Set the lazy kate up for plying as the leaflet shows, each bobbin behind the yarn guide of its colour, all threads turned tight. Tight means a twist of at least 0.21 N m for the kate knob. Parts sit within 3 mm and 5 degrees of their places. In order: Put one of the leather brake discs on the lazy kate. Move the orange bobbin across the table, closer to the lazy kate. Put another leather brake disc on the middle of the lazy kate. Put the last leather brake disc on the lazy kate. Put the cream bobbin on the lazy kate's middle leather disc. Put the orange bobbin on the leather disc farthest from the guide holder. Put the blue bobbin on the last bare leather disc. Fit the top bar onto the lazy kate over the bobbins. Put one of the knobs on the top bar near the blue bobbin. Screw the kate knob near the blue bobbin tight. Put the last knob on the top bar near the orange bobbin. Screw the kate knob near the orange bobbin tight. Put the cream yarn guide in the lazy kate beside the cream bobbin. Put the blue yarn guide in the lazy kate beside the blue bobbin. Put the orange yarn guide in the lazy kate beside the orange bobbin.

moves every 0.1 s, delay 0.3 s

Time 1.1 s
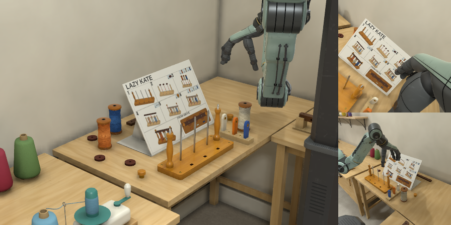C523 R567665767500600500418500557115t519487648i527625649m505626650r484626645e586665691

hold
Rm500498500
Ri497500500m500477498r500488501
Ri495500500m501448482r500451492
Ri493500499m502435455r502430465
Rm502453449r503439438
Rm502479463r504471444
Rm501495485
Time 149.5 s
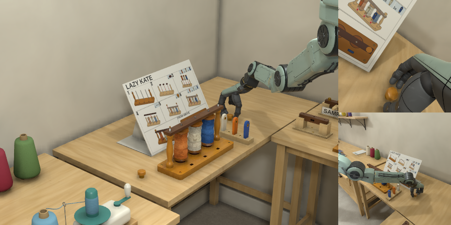C523 R568742822500600500432500573043t520525649i531586650m508587650r486548579e607663721

Rt500504500i500494500
Rt500504500i500494500m500495500
Rt500504500i500494500m500495500
Rt500499500i500499499
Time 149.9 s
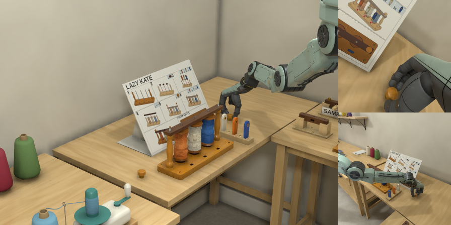C523 R568742822500600500432500573030t520530649i530578650m508581650r486548579e607663721

Ri500500499m500495500
Rm500495500
Rm500495500
Rt500505500i500499500m500500499
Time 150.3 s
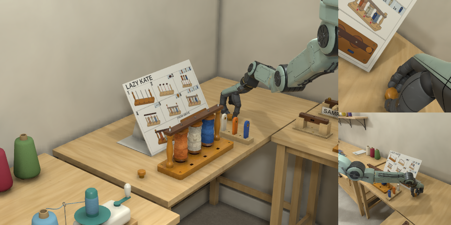C523 R568742822500600500432500573025t519531649i531575650m508576650r486548579e607663721

Rt500510498i500497499m500499498r500500498
Rt500511497i499496499m500498498r500500496
Rm500496499
Rt501510497i499494498m500494498r500500497
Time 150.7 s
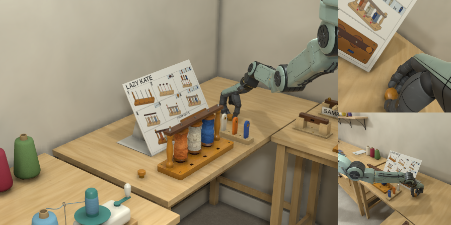C523 R568742822500600500432500573024t520531649i531575650m508573650r486548579e607663721

Rt501512498i499493498r500500497
Rr500500497
Rm499494498r500501497
R500497499t501512497r500501497e500499499
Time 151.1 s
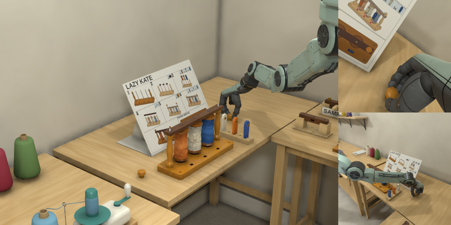C523 R568742822500600500432500573021t520534648i531575650m508573649r486549575e607663721

R500491499e500493499
R500485500r500501497e500486500
R500481500e500482500
R500477500e501483498
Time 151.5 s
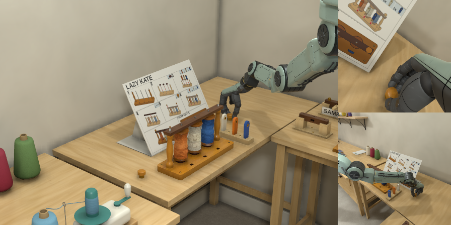C523 R568741821500600500432500573021t520534649i530575650m508573649r486550571e607663721

R500476500r500501498e501484498
R500479499e500483499
R500481499e500481499
R500482500e500480500
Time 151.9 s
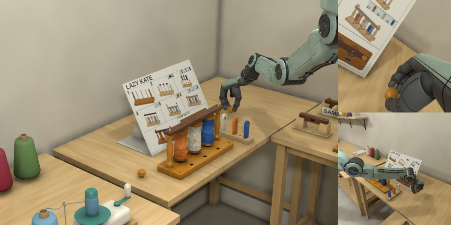C523 R568732822500600500432500573021t520534649i530575650m508573650r486550569e607656721

R500483500e500480501
R500482500e500481500
R500481500e500482499
R500482500e500482500
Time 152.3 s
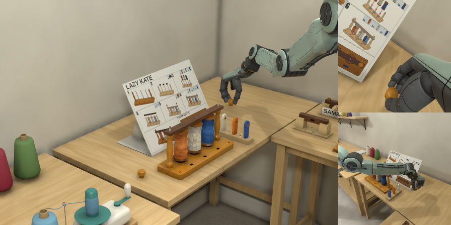C523 R568723822500600500432500573021t520534649i530575650m508573650r486551567e607648720

R500483499e500482500
R500481500e500481499
R500480500e500481500
R500481500e500481500
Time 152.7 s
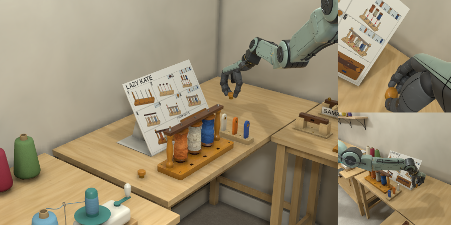C523 R568715822500600500432500573021t520534649i530575650m508573650r486551567e607640720

R500482500e500481500
R500482500e500481500
R500482500e500481500
R500482500e500481500
